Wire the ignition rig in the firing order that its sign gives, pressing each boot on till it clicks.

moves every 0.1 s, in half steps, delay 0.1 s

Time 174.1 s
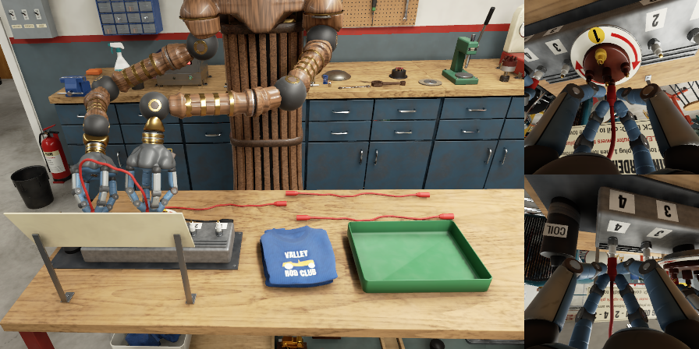C531 R368661476511561422578446469021t500475679i526500679m507515680r489492678e333616636 L414652464490588454586531541019t500526679i529502681m506487676r487506676e519595540

R501522506e508510470 L504524507
R501528506e508512470 L503530505
R501532506e508512470 L502534503
R500534504e509512467 L502538503
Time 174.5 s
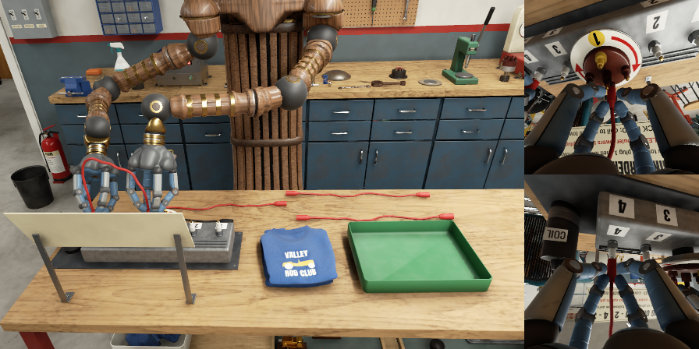C531 R368663477511560421578446469022t500475679i526500679m504516681r487493679e333617637 L415654465489588453586532540021t500526679i529502681m505486676r486506677e519595540

R501532502e508508466 L502530503
R502526499e506504462 L502528503
R503510494e503494457 L502514499
R504494491e500484452 L502502499
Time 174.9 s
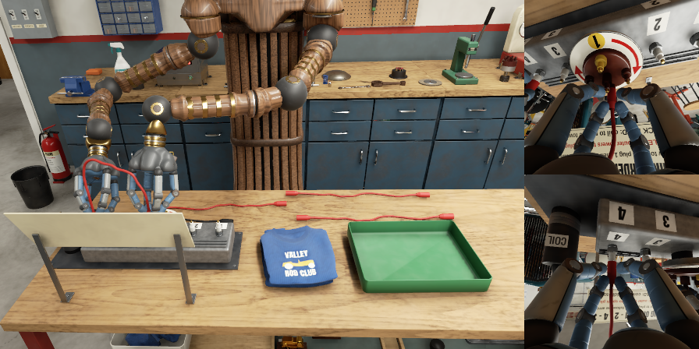C531 R368665478511560421578445470025t500474679i526500679m501519682r485496680e334619638 L415655465489588453586532540021t500526679i529502681m504485676r485506677e519596541

R503492494r515507492e500486456 L503500501
Rm493482490r512509494e503492461
Rm491483491r510511495
L503502505
